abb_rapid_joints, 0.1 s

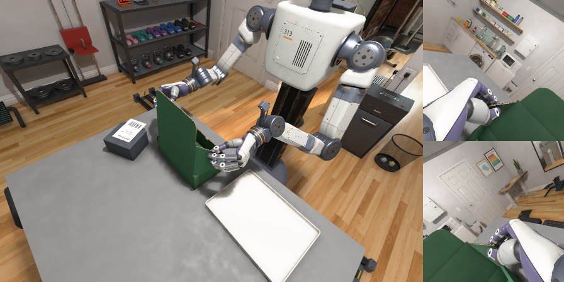R joints 12 26 -19 118 -14 -51 121, 624 -200 186, 80 55 -24, 57 -82 0, 0, tips 15 39 124, 21 52 125, 4 53 125, -13 55 121, -28 51 110. L joints 18 12 -26 111 -17 -50 114, 642 85 189, 72 -65 -24, -67 -74 -1, 0, tips 15 -38 124, 20 -51 125, 3 -53 125, -12 -54 121, -28 -57 109. Torso joints 705. Base. Camera 930 329 655, -51 -45 -73, -72 69 8
T_ROB_R: MoveAbsJ [12.0,25.7,-19.0,117.6,-13.5,-50.9,121.3], vmax, fine, tool0;
T_ROB_R: g_MoveTo 0.0;
T_ROB_R: Set_thumb [15.1,39.4,123.9];
T_ROB_R: Set_index [20.8,52.4,124.8];
T_ROB_R: Set_middle [3.9,53.5,125.2];
T_ROB_R: Set_ring [-12.7,55.3,121.5];
T_ROB_R: Set_little [-27.9,51.1,109.6];
T_ROB_L: MoveAbsJ [17.8,11.9,-25.8,111.2,-16.9,-50.3,113.7], vmax, fine, tool0;
T_ROB_L: g_MoveTo 0.0;
T_ROB_L: Set_thumb [15.3,-38.3,124.0];
T_ROB_L: Set_index [20.3,-51.3,125.1];
T_ROB_L: Set_middle [3.5,-52.6,124.6];
T_ROB_L: Set_ring [-12.2,-54.3,120.8];
T_ROB_L: Set_little [-27.6,-57.2,108.8];
Set_torso [705.0];
Set_base [0.0,0.0,0.0];

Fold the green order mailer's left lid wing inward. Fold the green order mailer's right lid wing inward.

T_ROB_R: MoveAbsJ [11.0,14.3,-21.4,118.1,-30.4,-59.9,123.9], vmax, fine, tool0;
T_ROB_R: Set_thumb [15.9,51.2,119.7];
T_ROB_R: Set_index [20.0,47.5,123.0];
T_ROB_R: Set_middle [4.4,47.9,122.7];
T_ROB_R: Set_ring [-12.0,52.9,120.3];
T_ROB_L: MoveAbsJ [16.3,4.5,-29.9,110.5,-35.0,-57.9,121.9], vmax, fine, tool0;
T_ROB_L: Set_thumb [15.2,-50.3,120.0];
T_ROB_L: Set_index [20.7,-43.2,122.3];
T_ROB_L: Set_middle [4.4,-48.7,122.7];
T_ROB_L: Set_ring [-12.2,-53.7,120.6];
T_ROB_L: Set_little [-27.6,-57.0,108.7];
